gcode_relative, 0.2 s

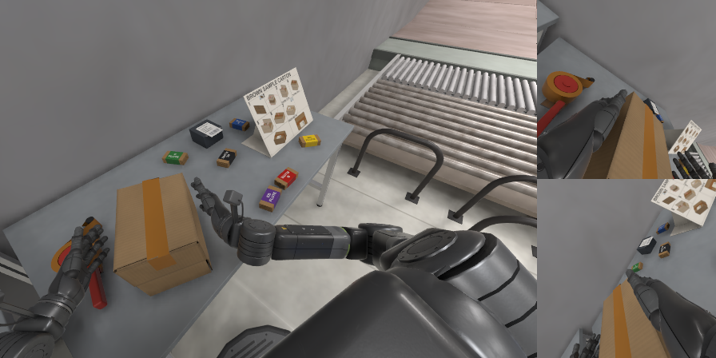R 431 -19 245, 51 85 -15, 82 -53 -22, 23, tips 56 104 75, 25 135 106, 4 148 107, -16 136 106, -36 113 96. L 452 132 202, 32 -93 -16, -91 -35 23, 23, tips 57 -104 74, 25 -135 106, 4 -148 107, -16 -136 106, -36 -114 95. Base. Head -32 46. Camera 64 -42 671, 58 -37 -73, -53 -85 1

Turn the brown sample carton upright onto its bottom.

T1 G91 G1 X-1.4 Y-3.8 Z-47.6 A1.3 B1.0 C-1.6 S22.8
T2 G91 G1 X-6.4 Y-6.3 Z-20.0 A-1.1 B0.6 C1.3 S22.5
